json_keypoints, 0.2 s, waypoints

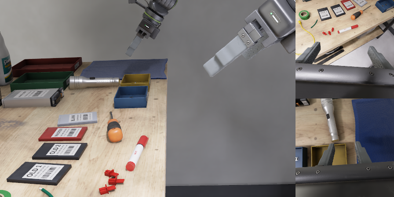R 276 -670 112, 42 -42 -81, -71 -71 0, 46. L 617 -3 229, 14 -75 -65, -98 -18 0, 110. Camera 1096 346 356, -63 -72 -30, -74 67 -5
{"right": {"points": [225.8, -619.6, 208.9, 299.1, -646.5, 112.1, 252.5, -693.2, 112.3]}, "left": {"points": [600.6, 86.7, 306.2, 553.4, -15.0, 228.5, 680.9, 8.1, 228.9]}}

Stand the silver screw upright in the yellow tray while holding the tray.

{"right": {"points": [226.3, -619.5, 211.5, 311.2, -634.7, 114.5, 241.4, -704.7, 114.8]}, "left": {"points": [600.1, 86.3, 306.5, 552.9, -15.3, 228.8, 680.5, 7.7, 229.3]}}
